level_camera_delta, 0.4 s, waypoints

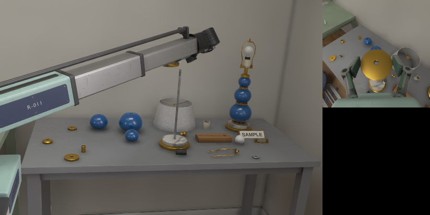R 58 300 1720, -64 55 53, 60 -7 80, 79. Base. Camera 1412, 2 29 96, 100 -7 0

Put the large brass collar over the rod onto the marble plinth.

R548502494495504506490 B500500500
